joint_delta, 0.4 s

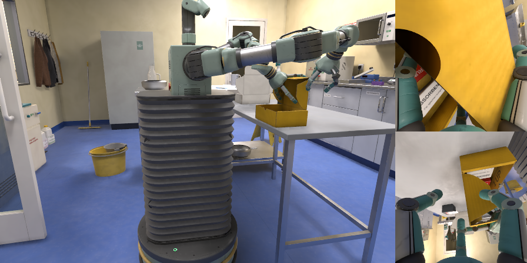R joints 99 35 -87 70 -86 96 45, 592 -137 998, -1 57 -82, -78 51 37, 80, tips 0 -48 147, 41 24 146, -41 24 146. L joints 115 10 -117 117 -157 93 91, 562 7 951, 78 1 -62, 62 1 78, 142, tips 0 98 137, 75 -43 145, -74 -43 145. Torso joints 266. Base. Camera -112 -1155 1071, 14 96 -25, 99 -15 -1

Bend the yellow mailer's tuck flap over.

R501502501506500498504501t500501500i501500500m500500499 L563542627407837489271497t500498501i483510503m516509503 B500500500
